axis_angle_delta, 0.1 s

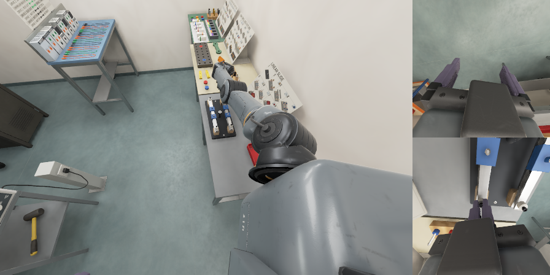R 220 -850 942, 0 -1 -100, 80 60 -1, 9. L 580 275 968, 0 0 -100, 0 -100 0, 94. Base. Head -77 60. Camera 175 -65 1673, 11 -49 -87, -98 -22 0

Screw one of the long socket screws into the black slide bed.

right position: 0.0 0.0 0.0; rotation: 0.00 0.00 -1.00 5.7; gripper: 0.0
left position: 0.0 0.0 0.0
base: 0.0 0.0 0.0
head: 0.1 0.0
